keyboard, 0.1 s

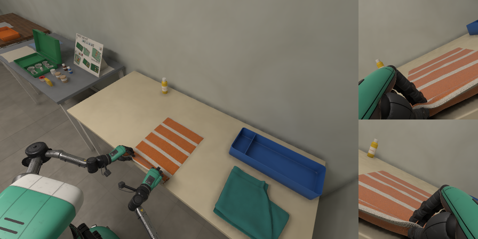R -124 905 435, 9 81 58, 50 -54 68, 4, tips 15 33 126, 21 53 126, 4 52 126, -13 47 122, -27 49 110. L -268 911 538, 52 81 26, -49 54 -68, 4, tips 16 -33 126, 21 -52 126, 4 -52 126, -13 -48 121, -27 -49 109. Base. Camera 1761, 1 74 68, 100 -1 0

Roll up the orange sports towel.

R> d2 r1 w3 k4 j2 x4 L> d2 r1 w3 k3 j2 x4
